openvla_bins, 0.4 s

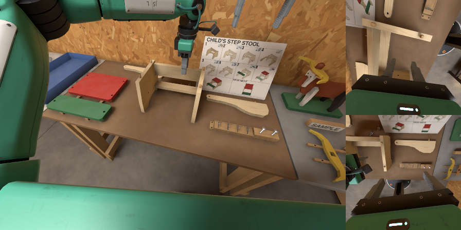R 245 -273 372, 0 63 77, 100 5 -4, 110. L 51 -201 538, 0 63 77, -22 75 -62, 44. Base. Camera 538, 0 -63 -77

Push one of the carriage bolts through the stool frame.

146 161 138 160 157 127 206 127 128 129 128 128 128 102 128 128 128
